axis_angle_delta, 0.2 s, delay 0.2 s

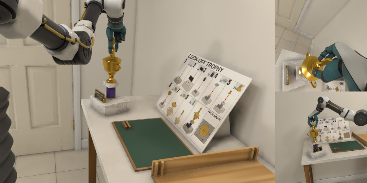R 675 -328 277, 0 0 -100, 100 1 0, 27, tips 21 26 125, 20 71 126, 0 65 126, -10 42 62, -21 40 55. Base. Camera -458 -440 498, 94 -1 -34, 1 -100 6

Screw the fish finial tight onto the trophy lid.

position: 0.0 -0.1 0.0; gripper: 1.7; thumb: -1.2 1.0 -0.1; index: 1.0 -1.2 -0.1; middle: 1.2 0.1 -0.1; ring: 0.0 0.0 0.0; little: 0.0 0.0 0.0
base: 0.0 0.0 0.0
